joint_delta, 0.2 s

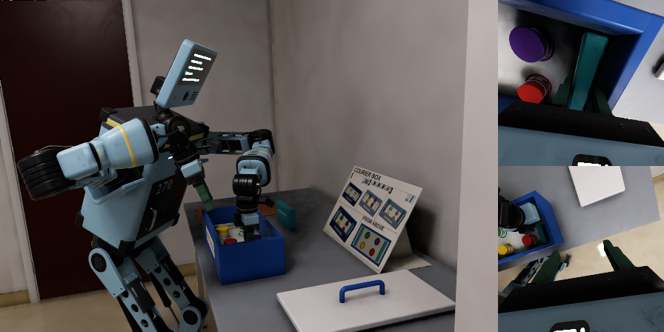R joints 142 75 -96 130 99 -83 27, 416 -295 310, 30 17 -94, 49 -87 0, 81. L joints 117 -2 -107 85 94 -73 122, 436 -82 95, -1 0 -100, 58 -81 -1, 36. Torso joints 417. Base. Camera 897 -1176 591, -37 91 -19, 93 36 -6

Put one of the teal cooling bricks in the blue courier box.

L501500501500502499499509 B500500500
